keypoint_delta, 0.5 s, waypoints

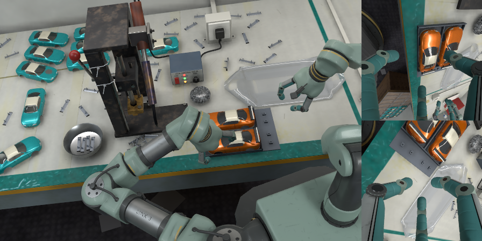R 232 1043 862, -38 91 17, -20 -27 94, 38, tips 0 -27 147, 24 13 147, -23 13 147. L -17 1053 725, 19 91 38, -58 -20 79, 87, tips 0 51 146, 45 -26 146, -45 -26 146. Base. Camera 1192, -9 79 61, 99 11 0

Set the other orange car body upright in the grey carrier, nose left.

done
